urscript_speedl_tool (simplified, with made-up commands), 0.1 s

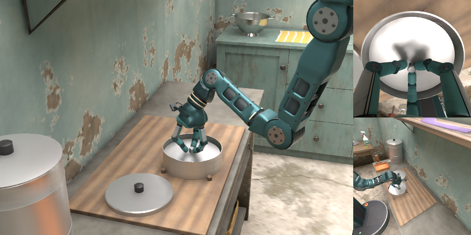R 44 683 1229, 0 100 0, 98 0 21, 17, tips 0 -20 148, 13 7 146, -13 8 146. Base. Camera 758, 0 42 91, 100 1 0

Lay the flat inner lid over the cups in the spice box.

speedl(in_tool([-0.010, -0.017, -0.065, 0.00, 0.00, 0.00]), a=5)
rq_move(173)
set_thumb([0.000, 0.000, 0.000])
set_index([0.000, 0.000, 0.000])
set_middle([-0.015, 0.005, 0.007])
set_base([0.000, 0.000, 0.00])
